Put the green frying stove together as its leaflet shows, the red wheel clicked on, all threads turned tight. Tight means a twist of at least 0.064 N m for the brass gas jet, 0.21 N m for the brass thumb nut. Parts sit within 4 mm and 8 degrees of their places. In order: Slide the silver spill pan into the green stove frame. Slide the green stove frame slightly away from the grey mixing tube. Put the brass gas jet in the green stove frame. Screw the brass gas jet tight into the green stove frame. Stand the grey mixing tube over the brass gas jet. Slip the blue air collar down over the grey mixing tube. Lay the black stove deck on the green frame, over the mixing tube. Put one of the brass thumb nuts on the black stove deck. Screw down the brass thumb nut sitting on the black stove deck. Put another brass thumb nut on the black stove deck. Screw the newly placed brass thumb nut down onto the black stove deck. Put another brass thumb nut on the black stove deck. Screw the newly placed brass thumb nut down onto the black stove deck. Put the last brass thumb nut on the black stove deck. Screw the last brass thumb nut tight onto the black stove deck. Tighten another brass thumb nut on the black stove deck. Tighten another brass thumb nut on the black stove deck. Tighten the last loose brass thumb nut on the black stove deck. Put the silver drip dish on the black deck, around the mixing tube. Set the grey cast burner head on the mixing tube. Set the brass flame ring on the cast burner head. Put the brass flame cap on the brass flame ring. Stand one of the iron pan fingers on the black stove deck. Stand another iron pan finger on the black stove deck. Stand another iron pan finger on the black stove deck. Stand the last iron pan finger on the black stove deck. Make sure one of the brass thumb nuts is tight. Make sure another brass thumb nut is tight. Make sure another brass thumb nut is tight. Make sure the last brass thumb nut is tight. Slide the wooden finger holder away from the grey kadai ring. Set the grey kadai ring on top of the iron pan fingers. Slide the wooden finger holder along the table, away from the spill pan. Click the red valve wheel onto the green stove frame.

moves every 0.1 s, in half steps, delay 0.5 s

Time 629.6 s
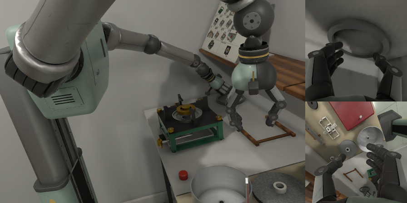C523 R551577377500600500404500527051t500465645i523533646m500534647r477533647e498481328 L590653593558581511460517590069t500548645i523461646m500461647r477461646e489554557

Lt500497500i500501500m500501500r500501500
L498498498t500499500i500499500m500499500r500499500
L494506502t500498500
L492516505
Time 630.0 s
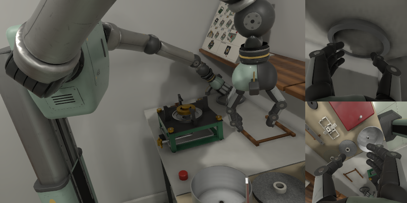C523 R551577377500600500404500527051t500465645i523533646m500534647r477533647e498481328 L589653593558581511460517590063t500544645i523463646m500463647r477463647e489554557

L496526502
L498524500
L498512496
hold
